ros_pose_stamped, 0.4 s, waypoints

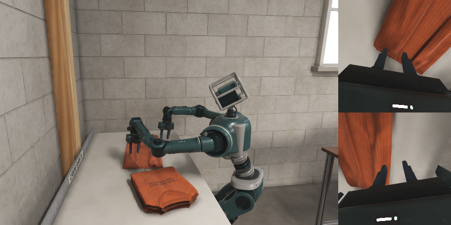R 518 -46 926, 13 2 -99, -60 -79 -9, 42. L 594 232 904, 12 -3 -99, -62 -79 -5, 40. Base. Camera -311 1449 1527, 45 -86 -23, -88 -47 0
right_pose: {position: {x: 0.5182, y: -0.0459, z: 0.9261}, orientation: {x: -0.945, y: 0.320, z: -0.060, w: 0.030}}
right_gripper: {position: 0.0420}
left_pose: {position: {x: 0.5944, y: 0.2325, z: 0.9037}, orientation: {x: -0.943, y: 0.327, z: -0.062, w: 0.008}}
left_gripper: {position: 0.0396}
base: {forward: 0.0000, left: 0.0000, turn_left: 0.000}

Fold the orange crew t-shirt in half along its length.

right_pose: {position: {x: 0.4814, y: 0.0473, z: 0.9090}, orientation: {x: -0.994, y: 0.087, z: -0.057, w: 0.015}}
left_pose: {position: {x: 0.6033, y: 0.2639, z: 0.8967}, orientation: {x: -0.992, y: 0.085, z: -0.097, w: 0.007}}
left_gripper: {position: 0.0426}
base: {forward: 0.0000, left: -0.0001, turn_left: 0.000}
